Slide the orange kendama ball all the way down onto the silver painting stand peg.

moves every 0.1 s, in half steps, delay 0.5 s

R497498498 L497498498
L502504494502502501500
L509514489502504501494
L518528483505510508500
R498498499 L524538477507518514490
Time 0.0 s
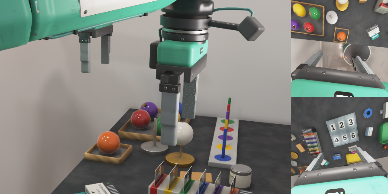C516 R519554406500600500470500405110e447512348 L476559532500600500470500405110e426537603

Re503502507 L528546475511524516500e558460476
L527552477512526518490e559450471
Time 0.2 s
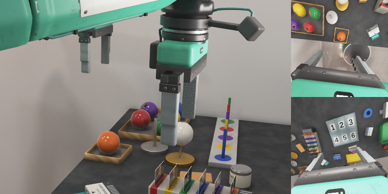C516 R519554406500600500470500405110e447512348 L476559531500600500470500405110e426537603

L526554481513528520500e563444465
L523558484513526520496e565446459
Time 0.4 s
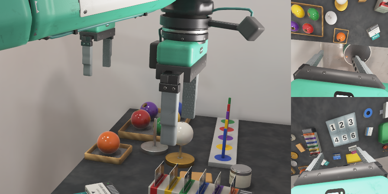C516 R519554406500600500470500405110e447512348 L478561530499600501468501405104e428536603

L518560488511526519500e560444455
L511562490511526519500e559448453
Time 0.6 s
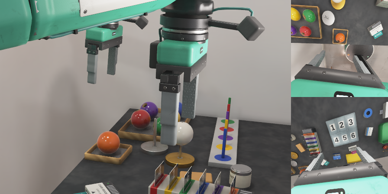C516 R520554406500600500470500405110e447512348 L481566527493600505460501408094e433534601

L505566496511524516500e557454449
L499572502509522515500e552452445
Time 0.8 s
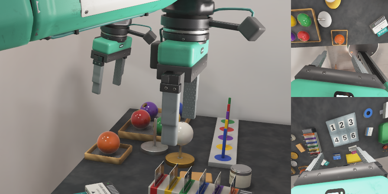C516 R520554406500600500470500405110e447512348 L484572525486598511451503413084e439528598

L496562507508516510500e541464455
L494542506e525476469
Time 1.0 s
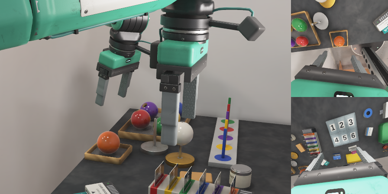C516 R520554406500600500470500405110e447512348 L487579524479596518442502419080e446522594

L493524503e513486484
R496498500 L496508500498500499500e505492492
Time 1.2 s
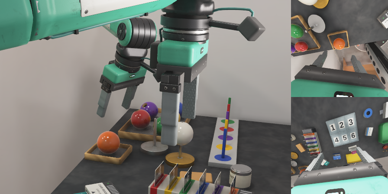C516 R520554406500600500470500405110e447512348 L488587523474593524434501425080e452517588

Le503494495
hold
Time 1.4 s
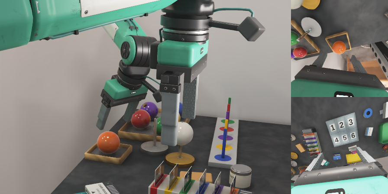C516 R520554406500600500470500405110e447512348 L488595523471591530429500430080e458511583

L498496499
hold
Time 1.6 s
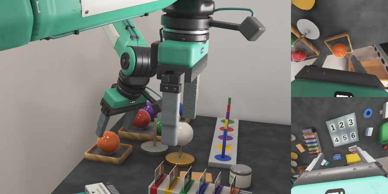C516 R520554406500600500470500405110e447512348 L488599524471590531427500431080e461509579

hold
L497494498
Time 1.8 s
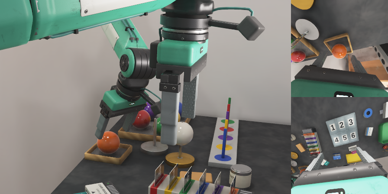C516 R519554406500600500470500405110e447512348 L488600524471591531427500431080e461508579

hold
hold
L496500500
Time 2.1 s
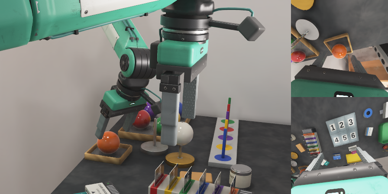C516 R520554406500600500470500405110e447512348 L488600524471591531427500431080e461507579

L493508503
L491518506
L489528510
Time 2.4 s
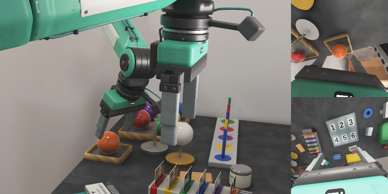C516 R520554406500600500470500405110e447512348 L488599524471591531427500431080e461507579

L485534512
L485534512
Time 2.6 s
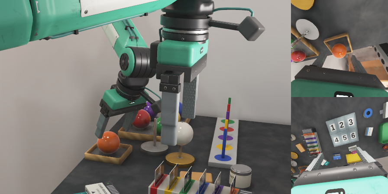C516 R520554406500600500470500405110e447512348 L488599524471591531427500431080e461507579

L486528510
L491518506
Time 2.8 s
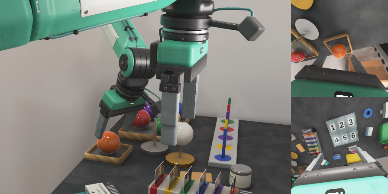C516 R520554406500600500470500405110e447512348 L487600524471591531427500431080e461508579

L493510503
L497504501e508494491
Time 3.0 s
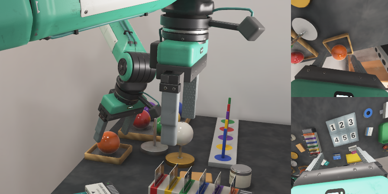C516 R520554406500600500470500405110e447512348 L486603525471591531427500431080e461509579

hold
hold
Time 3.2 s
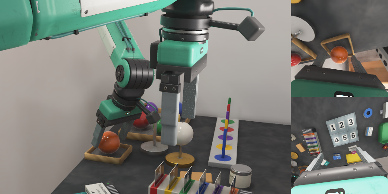C516 R520554406500600500470500405110e447512348 L485608527471591531427500431080e461511580

L497498501500500500460
L497498501500500500460
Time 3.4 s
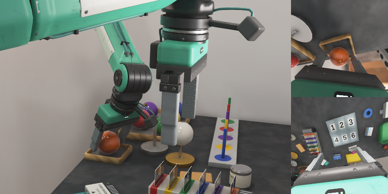C516 R520554406500600500470500405110e447512348 L484610528471591531427500431080e461512580

L498498499500500500460
L498496499500500500490
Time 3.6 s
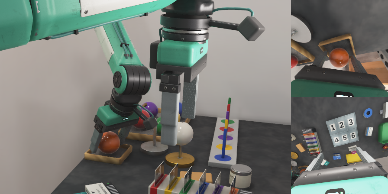C516 R520554406500600500470500405110e447512348 L484611528471591531427500431080e461511580

L498496499499500497490
L498492496491502492490
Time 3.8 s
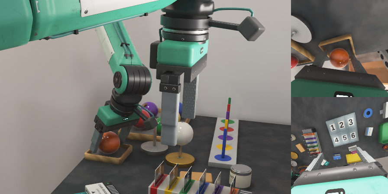C516 R520554406500600500470500405110e447512348 L484611528471591531427500431080e461511580

L498488496481502485500
L499488494474504481500
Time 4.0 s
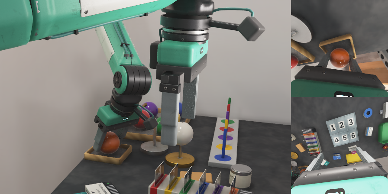C516 R520554406500600500470500405110e447512348 L484611528471591531427500431059e461511580

L502490494474506478500
L504492491472504477500
